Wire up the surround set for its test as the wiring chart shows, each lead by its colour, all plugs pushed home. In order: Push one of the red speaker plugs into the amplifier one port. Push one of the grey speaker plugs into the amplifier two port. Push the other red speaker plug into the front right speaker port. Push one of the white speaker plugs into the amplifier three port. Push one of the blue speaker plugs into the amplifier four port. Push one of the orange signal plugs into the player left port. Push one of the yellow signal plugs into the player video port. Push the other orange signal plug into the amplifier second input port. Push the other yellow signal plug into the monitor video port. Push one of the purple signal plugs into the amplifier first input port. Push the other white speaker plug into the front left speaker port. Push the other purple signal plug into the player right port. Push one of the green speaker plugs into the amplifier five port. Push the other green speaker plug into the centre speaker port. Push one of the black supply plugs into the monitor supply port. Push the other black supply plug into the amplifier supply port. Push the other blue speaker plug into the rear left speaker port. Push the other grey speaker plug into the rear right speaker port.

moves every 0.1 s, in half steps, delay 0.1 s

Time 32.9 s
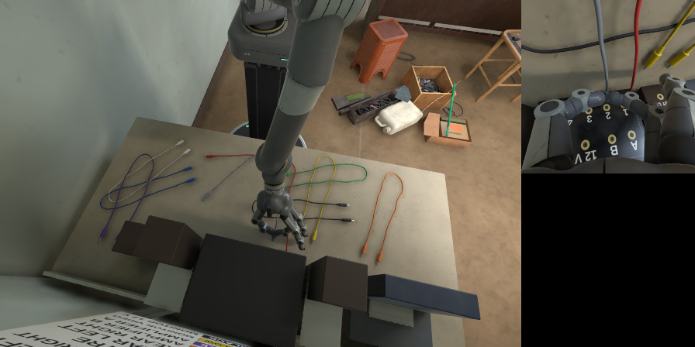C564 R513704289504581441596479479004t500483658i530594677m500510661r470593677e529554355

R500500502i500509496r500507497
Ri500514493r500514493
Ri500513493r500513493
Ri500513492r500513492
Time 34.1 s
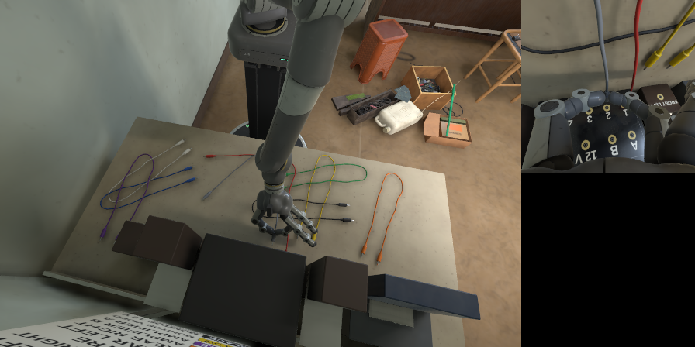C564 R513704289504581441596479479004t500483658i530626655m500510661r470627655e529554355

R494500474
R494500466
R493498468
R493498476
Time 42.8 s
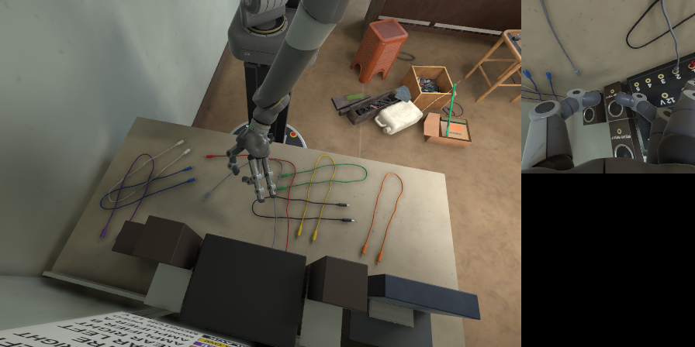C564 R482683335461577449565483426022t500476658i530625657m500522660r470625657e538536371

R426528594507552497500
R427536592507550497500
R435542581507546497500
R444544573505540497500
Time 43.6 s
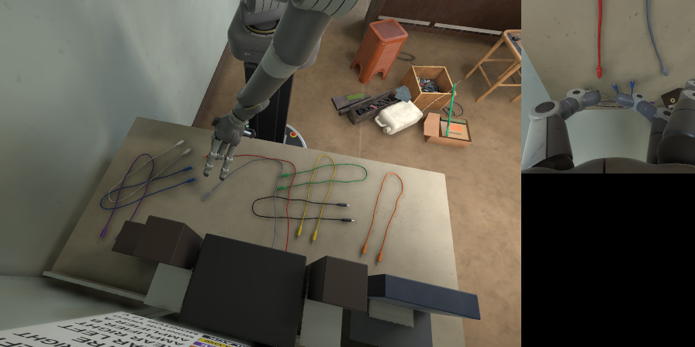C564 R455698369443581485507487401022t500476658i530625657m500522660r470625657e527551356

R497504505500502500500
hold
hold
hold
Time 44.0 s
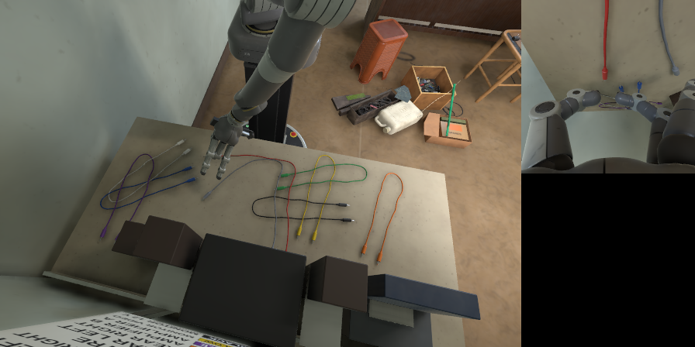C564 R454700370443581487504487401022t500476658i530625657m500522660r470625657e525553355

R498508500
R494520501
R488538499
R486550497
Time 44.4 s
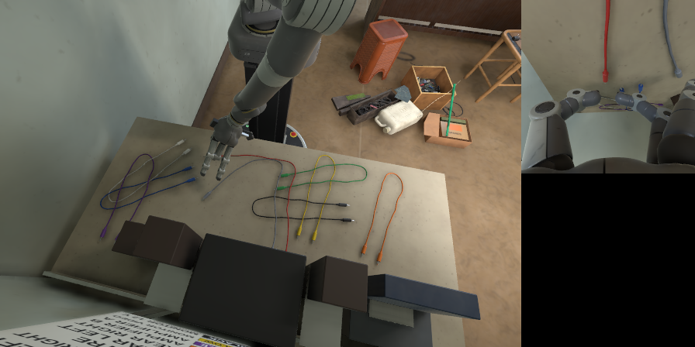C564 R453703370443581487504487401022t500476658i530625657m500522660r470625657e525555354

R488548499
R494538499
R498524500
R500514500
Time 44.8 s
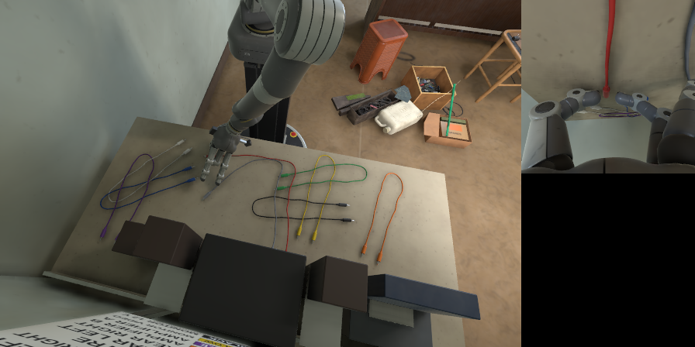C564 R451712370443581487504487401022t500476658i530625657m500522660r470625657e522567349

hold
hold
R502504499t500503500m500496500e494502499
R504508499t500504500m500495500
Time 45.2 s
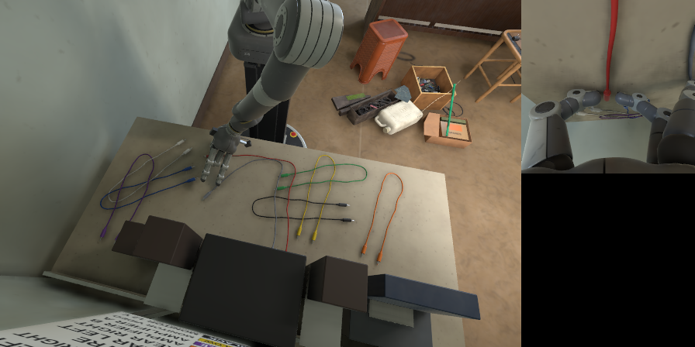C564 R451713370443581487504487401022t500477657i530625657m500522660r470625657e522568348

R504508499m500495500
Rt500503501m500495500
Rm500495500
Rt500502501m500495500
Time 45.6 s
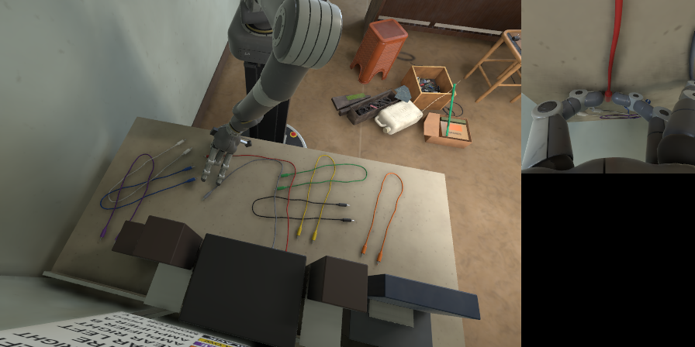C564 R452714370443581488504488401012t500481657i530625657m500516660r470625657e521569348

R503506495t500503501m500495500
Rt500503501m500495500
Rt500503501m500495500
Rt500501500i500499501m500495497r500499501
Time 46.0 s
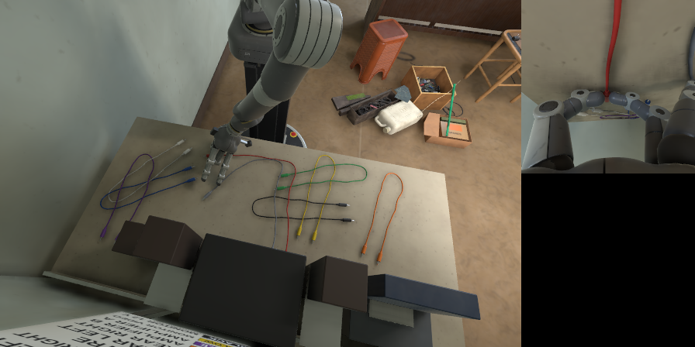C564 R452714370443581488504488401005t500482657i530625657m500511661r470625657e521569348

Rt500503499i500497503m500493496r500495504
Rt500504498i500495504m500492495r500494505
Ri500495505m500491495r500493506
Rt500505499i500494505r500493506
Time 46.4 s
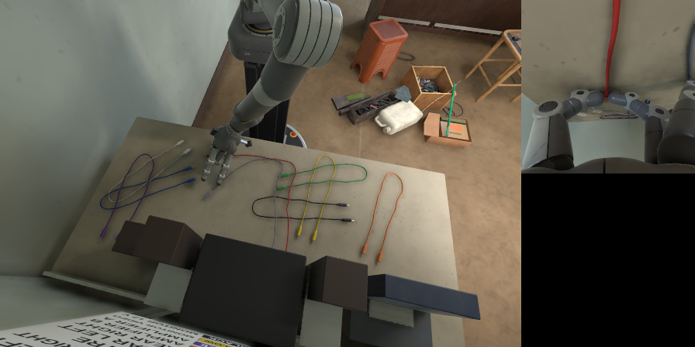C564 R452714370443581487504487401005t500482657i530624658m500510661r470620661e521569348

Rt500506498i500493506m500490494r500493505
Ri500492506m500489494r500496503
hold
R500506498502500500500t500507497i500492506m500488493r500497502
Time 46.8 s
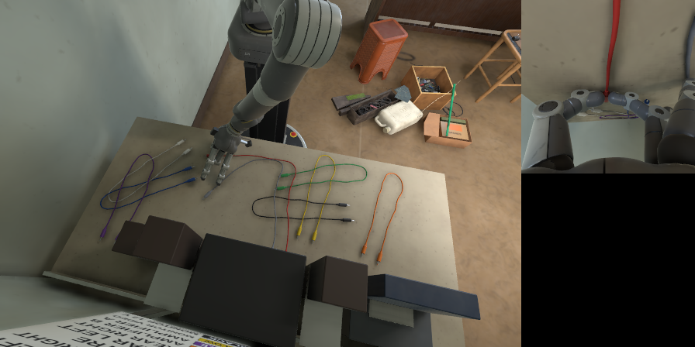C564 R452714370443581487504487401005t500482657i530621660m500510660r470613666e521569348

hold
Rt500508497m500486492r500496502
Rt500509496r500496502
R500504498i500492506m500485491r500496503
R500500498
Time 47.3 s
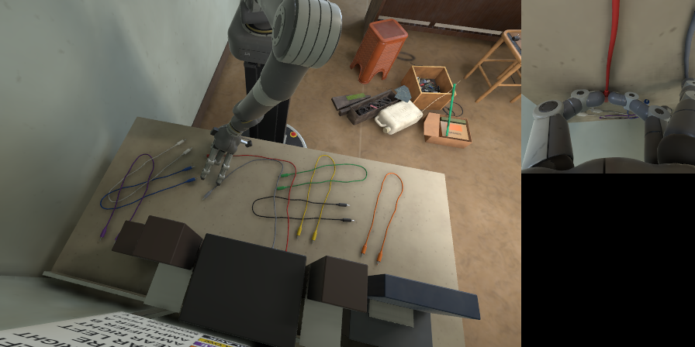C564 R452714370443581487504487401005t500482657i530621660m500510661r470609669e521568348

R498492500t500510495m500483490r500496502
R498476501
R498456500501498502500t500511494i500492506m500482488
R501438494501494504500i500492505m500482488r500496502
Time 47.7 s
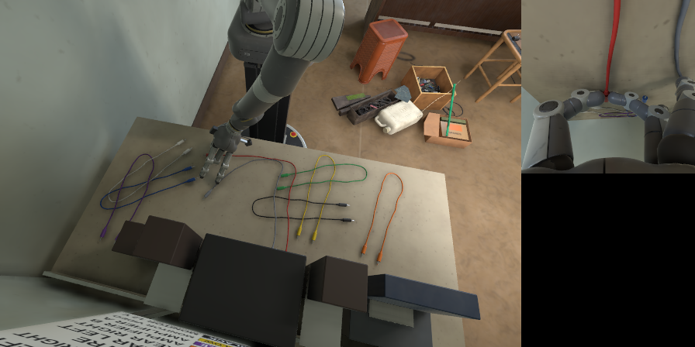C564 R452710370443581487505487401004t500482658i530614665m500510661r470604672e521566349

R503426480500488510500t500510496i500492505m500485491r500493504
R504422466496480516500t500508496i500492505m500487492r500493504
R505432452493468523500t500509495i500492505m500485490r500494503e571478531
R505446437490458526500t500511494i500492505m500482489e569510521
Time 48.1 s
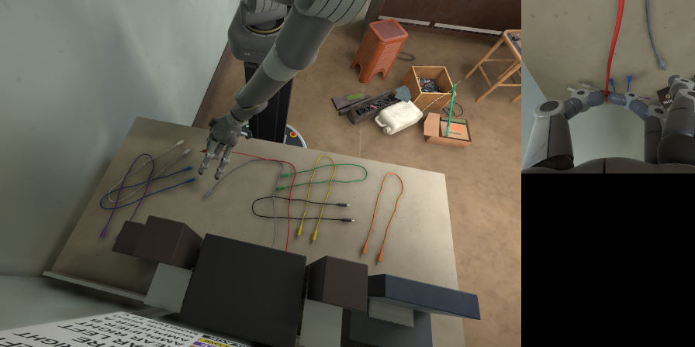C564 R453694364439576478518486403004t500483658i530605671m500510661r470598675e530553356

R505462427488454526500t500512493i500492504m500480487e552530504
R504474423487450522500t500513492i500495502m500478485
R502486420489444512500t500515491m500476483
R503496418493442503500i500498501r500499500
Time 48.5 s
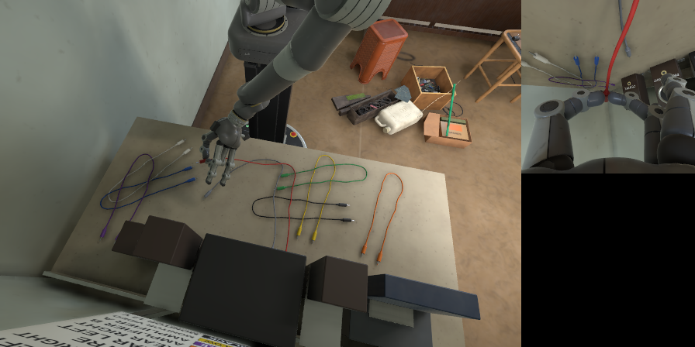C564 R454686347441563450553484417004t500483658i530596676m500510661r470596676e539556358

R503508418499440494500
R502516420507442487500
R500524430514446485500
R499528436516450485500e442512484
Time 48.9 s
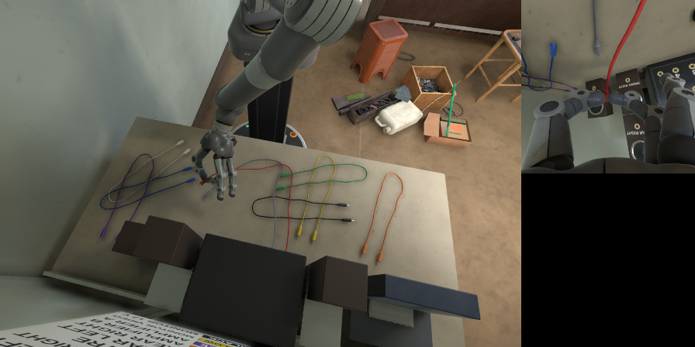C564 R455688329470567432582482446004t500483658i530595676m500510661r470594676e527559353

R496540437520454486500e461528483
R497552434524456487500e457538482
R492552437519466490500e465540481
R489546442512480495500
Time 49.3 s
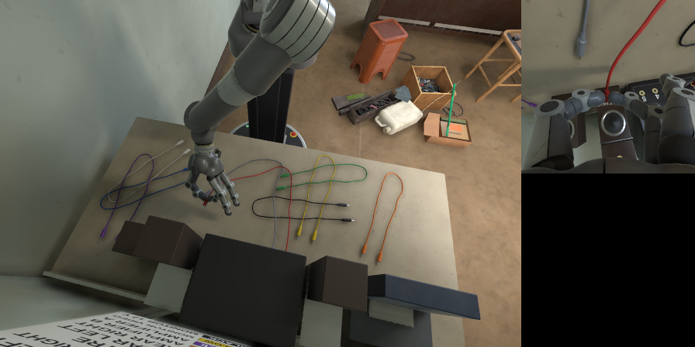C564 R455697315499578438594480473004t500483658i530595676m500510661r470594676e516564349

R491534451507490497500
R493524459
R494516472
R497510485t500514491i500499500m500478484
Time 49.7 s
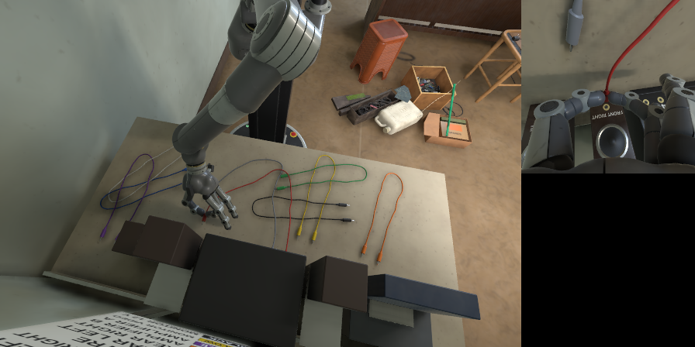C564 R453705305505581441595479479004t500483658i530595676m500510661r470594676e512571346

R499502494t500513492m500479486r500499501
Rt500509494i500497501m500485490r500498501
Rt500507496i500498501m500488493
R500500500i500499500r500499500
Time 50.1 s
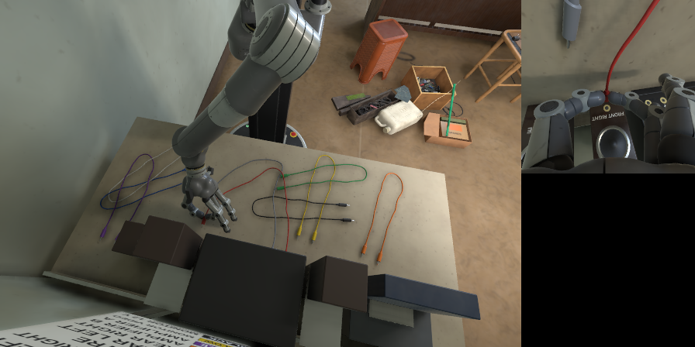C564 R453706303504581441595479479004t500483658i530593677m500510661r470593677e512573346

Ri500506498r500505498
Ri500514493r500514493
hold
Ri500513492r500513492
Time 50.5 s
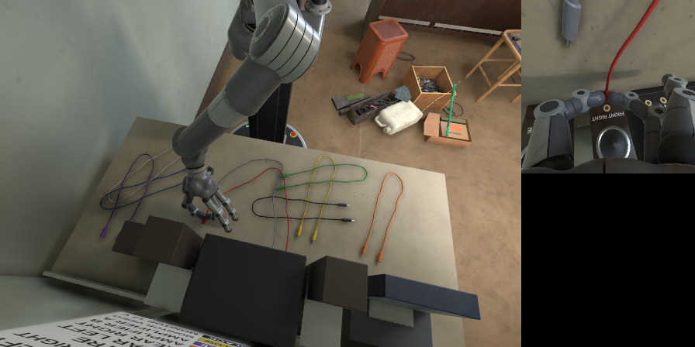C564 R453706303504581441595479479004t500483658i530601674m500510661r470601673e512573346

Ri500513492r500513492
Ri500513491r500513491
Ri500512491r500512492
Ri500512490r500510492
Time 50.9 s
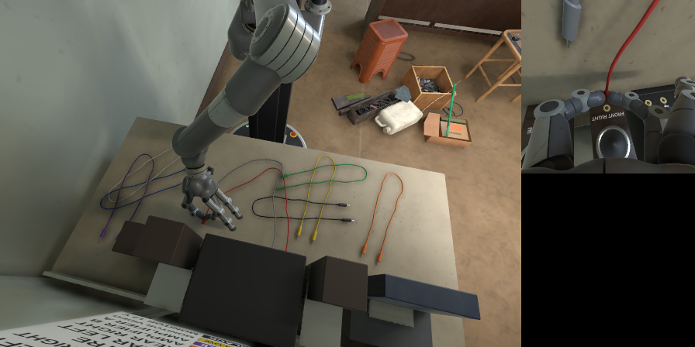C564 R453706303504581441595479479004t500483658i530616664m500510661r470616664e512573346

Ri500508493r500508493
hold
hold
R499500494
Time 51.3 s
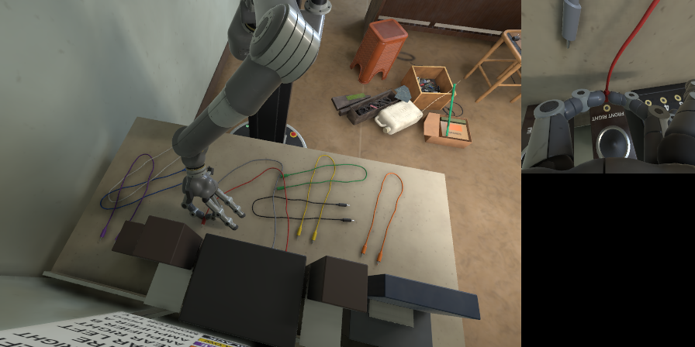C564 R453706303504581441595479479004t500483658i530625656m500510661r470622659e512573346

R497498485
R494498472502498499500
R493498461504496499500
R492498465e502508499
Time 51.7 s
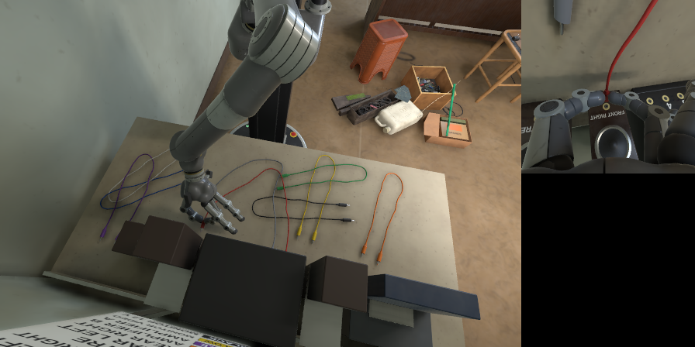C564 R452705299506581442596479479004t500483658i530625656m500510661r470622659e511573346

R494498474502500500500
R496498483502500500500
R496498489
hold
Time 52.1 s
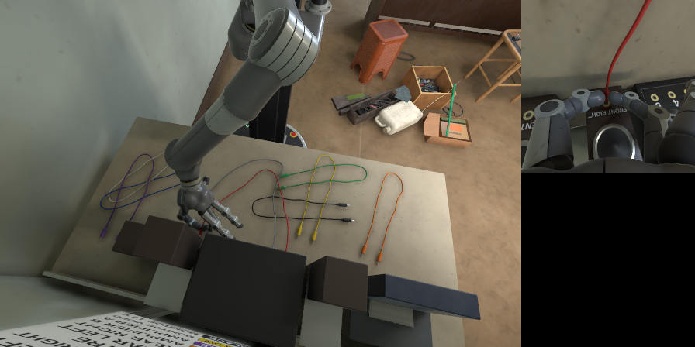C564 R451705293506582444596479480004t500483658i530625656m500510661r470622659e511574346

hold
hold
R500500498
R499500494
R498498491500498500500
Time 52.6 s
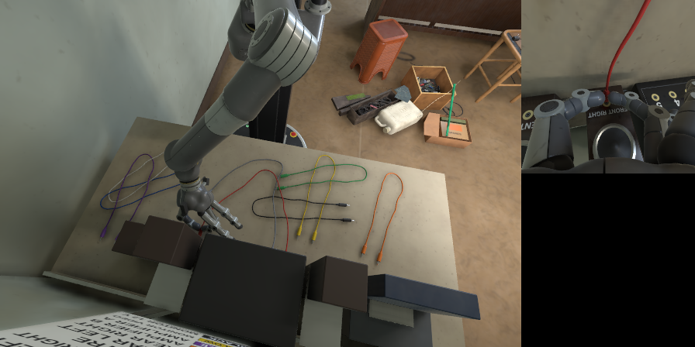C564 R451705293506582444596479480004t500483658i530625656m500510661r470622659e511574346

R498498491
R496500489500498500500
R498500489498496500500
R498498489498496500500
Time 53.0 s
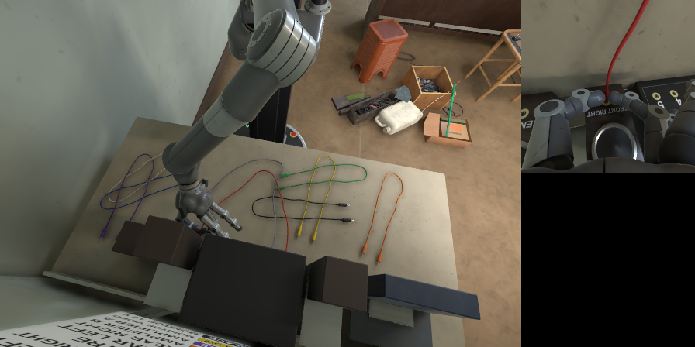C564 R451705291507582444596479481004t500483658i530625656m500510661r470622659e510575345

R498498489
hold
hold
hold
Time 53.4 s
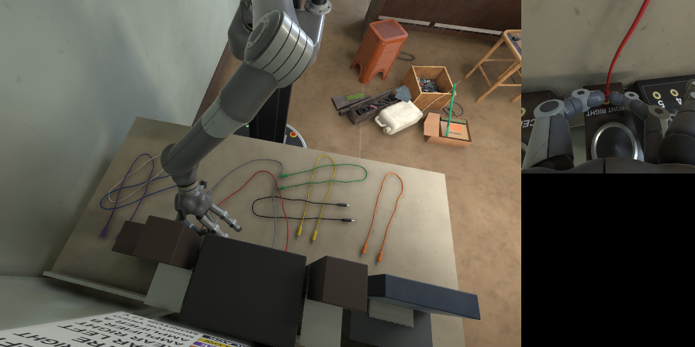C564 R450705290508582443596479483004t500483658i530625656m500510661r470622659e509575345

hold
R499500498t500504498m500494497r500502498
R498502500t500500501m500499500r500501500
R500502500498500500500t500498500m500501500
R500502502496498501500t500497500m500503500r500501499
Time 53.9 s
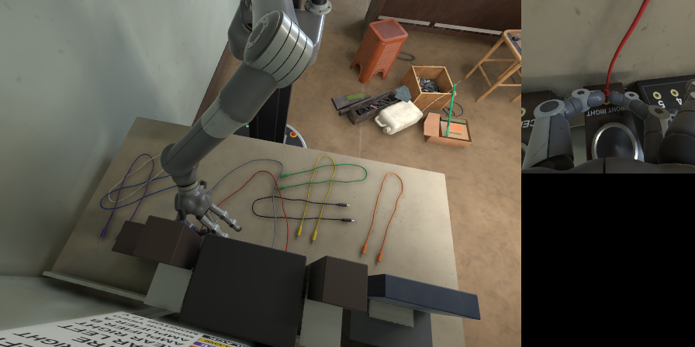C564 R450705290508582443596479483004t500483659i530625656m500510661r470622660e509575345

R500504502491496502500t500495500m500505500r500500501
R501508504485494503500m500508500r500500501
R501508504483492502500t500500499i500500501m500506499r500501499
R501508504483492502500m500503499r500502498
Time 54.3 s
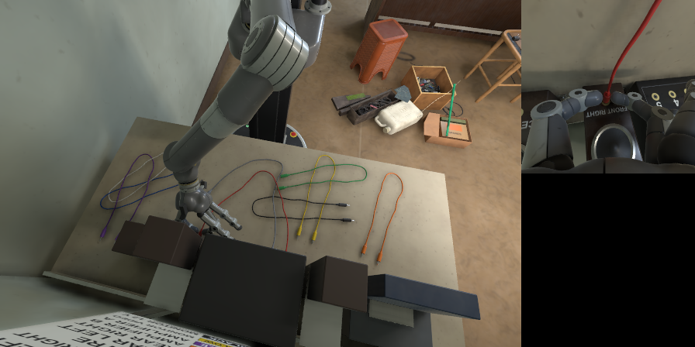C564 R450706290509577437597479488014t500478659i530625656m500516661r470622660e508577345

R501506504485492503500i500499501
R501504504487494501500
R501502502r500501499
hold
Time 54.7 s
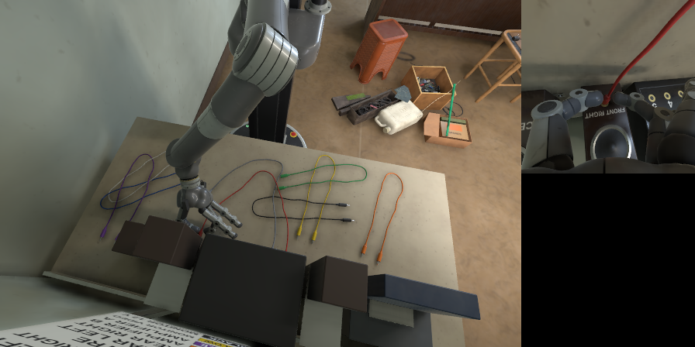C564 R451707291511571430598480495014t500480658i530624657m500518660r470624657e503580344

hold
Rt500504500m500495499
Rt500505500
Rm500495500
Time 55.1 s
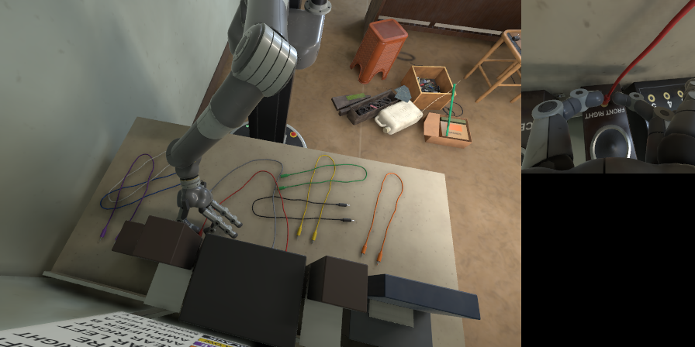C564 R451707291511570430598479495011t500481658i530625657m500516660r470625657e503580344

Rt500504500m500495500
Rt500501499i500499501m500496498r500499501
Rt500506496i500495505m500488493r500494505
Rt500513492i500493506m500480487r500493506
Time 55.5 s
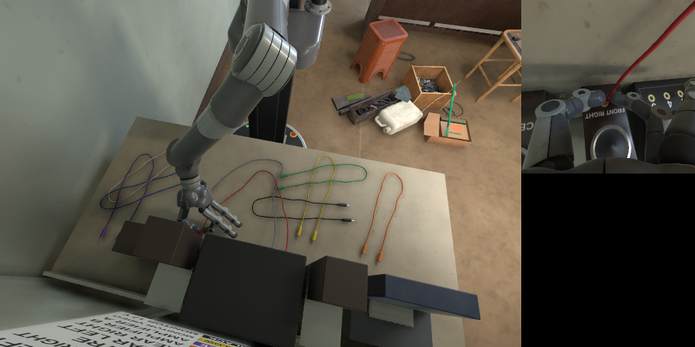C564 R451707291511570430598479495006t500484658i530624657m500513660r470624657e503580344

Rt500514491i500493506m500478486r500492506
Ri500492506m500479487r500492506
Rt500514491i500492506r500492506
Rt500515491i500492506r500492505
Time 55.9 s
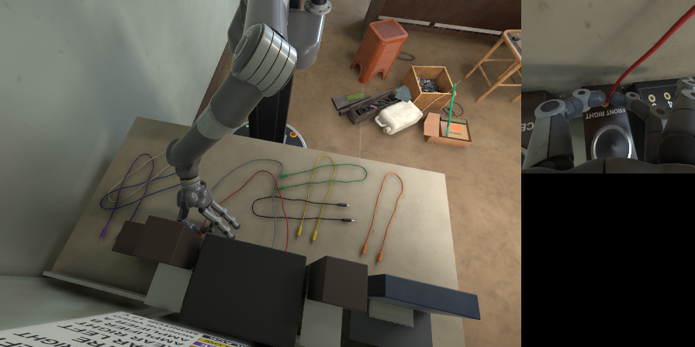C564 R451707291511571430598479495004t500484658i530616664m500511659r470615665e503580344

Ri500492505r500492505
Ri500492505r500492505
Ri500493504m500479486r500492505
Ri500493504r500492505
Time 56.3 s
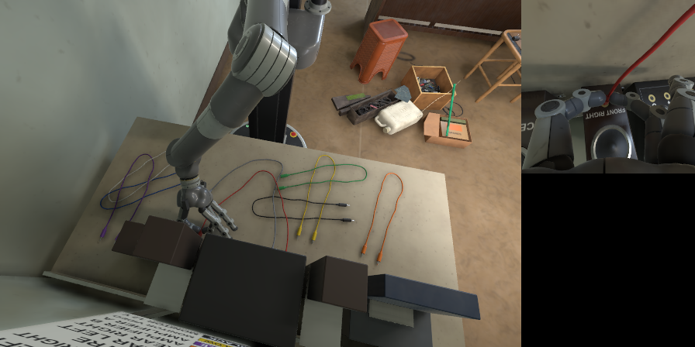C564 R451707291511571430598479495004t500484658i530606671m500511660r470605671e503580344

Ri500494503r500492504
R501500496
R501500494i500496502
R500498490i500496502r500497501
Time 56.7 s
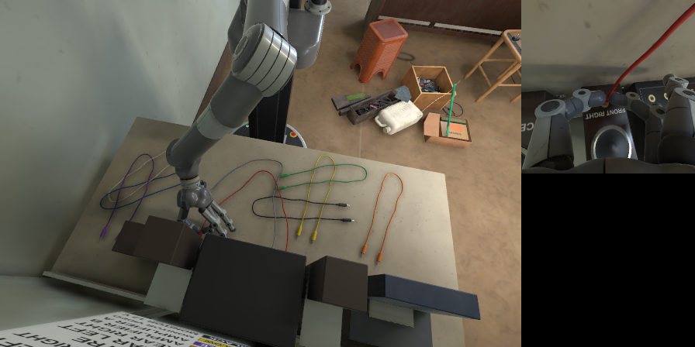C564 R451707291511571430598479495004t500484658i530599674m500511659r470597676e503580344

R499496485
R498496481
R497496479
R497494479e504506499
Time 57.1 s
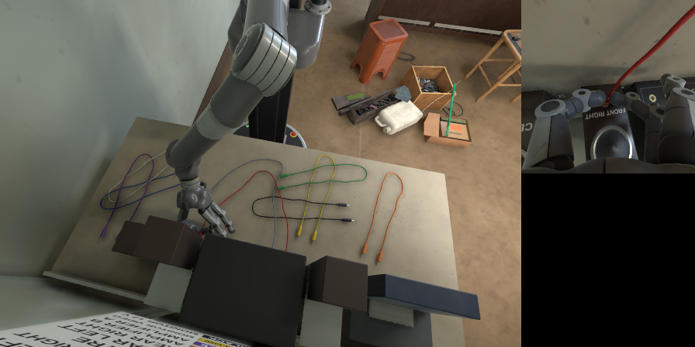C564 R451707290511571430598479495004t500484658i530596676m500511659r470594676e503580344

R497496479498498501500
hold
hold
R497496485t500513493i500502499m500481489r500503499
R499496487t500505497i500513493m500492495r500514493
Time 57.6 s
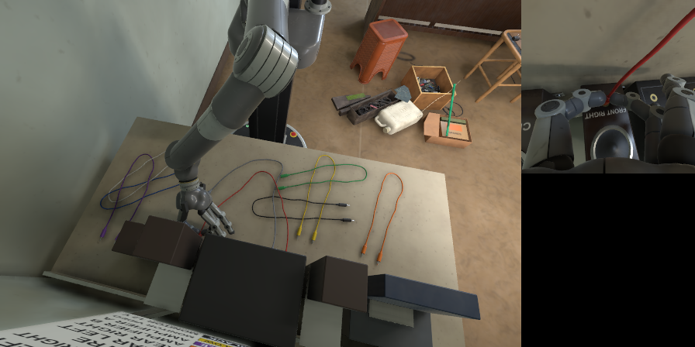C564 R450707289511571430598480495004t500484658i530596676m500511659r470594676e503581344

R500498492500500500500t500495499i500521487m500505499r500526484
R501498496t500492500i500519488m500510501r500522486
R501496502t500491501i500515489m500511502r500516489
R502492511t500493501i500511491m500509502r500509493
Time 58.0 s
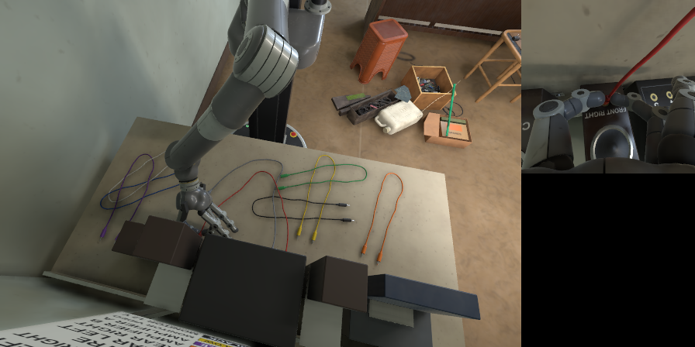C564 R450707289511571430598480495010t500481657i530614666m500515658r470616664e504580344

R504482519t500497501m500503501
R506472528
R507464541500498500500t500501500m500499500
R507458557500494500500
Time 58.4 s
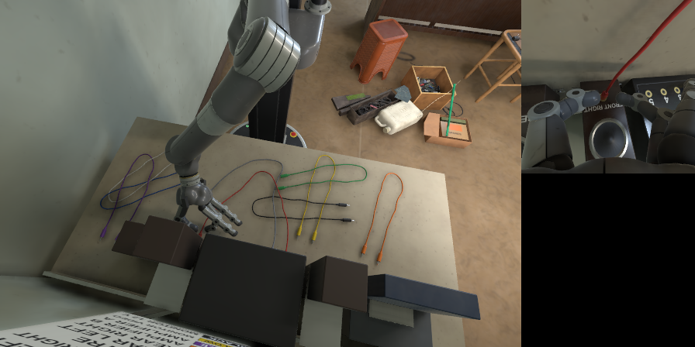C564 R451703293511571430598480495024t500475658i530624658m500522660r470625657e504576345

R501452566502482500500e487464509
R492450570502470500500
R480454565502456500500
R471458561504444501500
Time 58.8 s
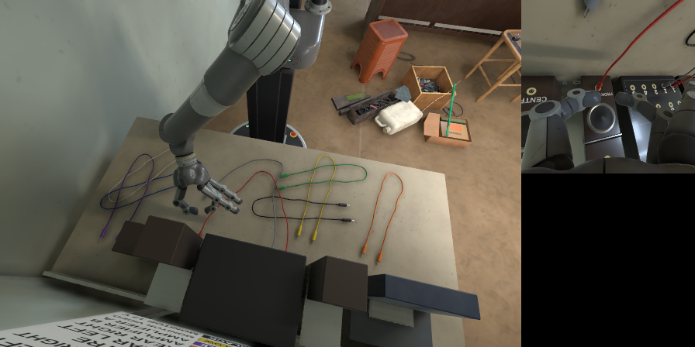C564 R452693307519571432598481507022t500476658i530624657m500522660r470625657e502568347

R465466562504438501500
R465476562504438501500e437520504
R467482562503438503500
R467486560503438503500
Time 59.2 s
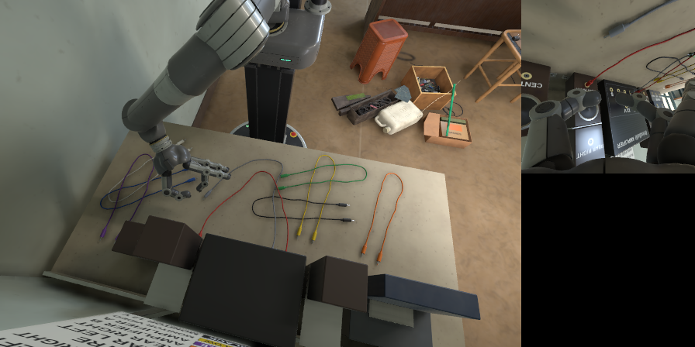C564 R446685320544573448586482548022t500476658i530624657m500522660r470625657e488568348

R466492558503438503500
R468496558501438504500
R470498559501438504500
R470502559501440504500e482544496
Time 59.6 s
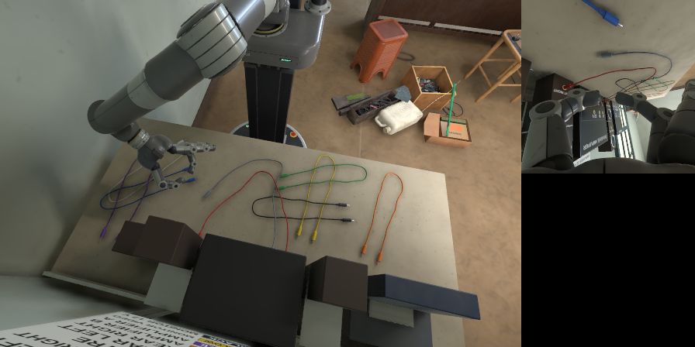C564 R439683334560575474556484582022t500476658i530624657m500522660r470625657e479574349

R470508557501438504500e496550493
R472512557501438504500e502550492
R474514558499440504500e508552492
R474518558497440503500e521556491
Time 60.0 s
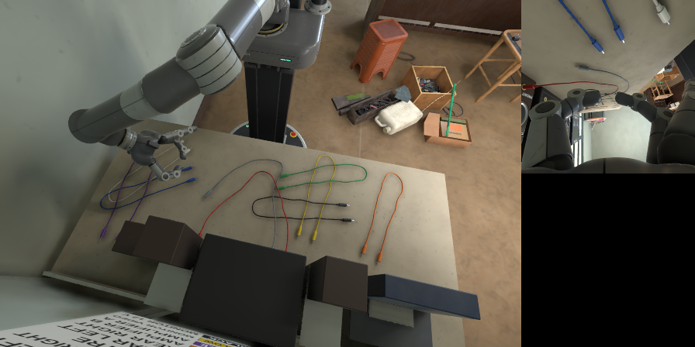C564 R433684348563578504513485598022t500476658i530624657m500522660r470625657e477584348

R474524558499440504500
R474528556499440504500
R476534556497442503500
R477538554497444503500
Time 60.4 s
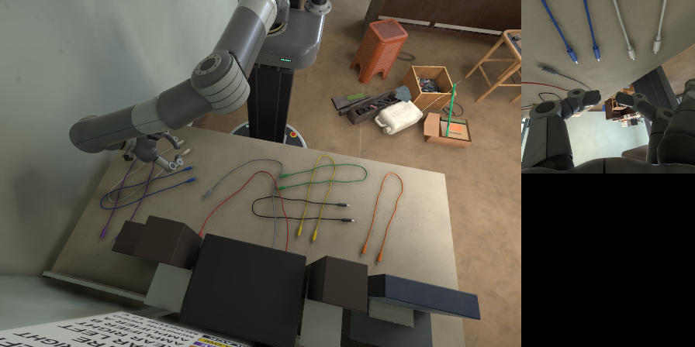C564 R427689361554579529468487594022t500476658i530624657m500522660r470625657e481597346

R481540545497452503500
R485538536497462503500e542570504
R490528524499476504500
R495516513499488504500
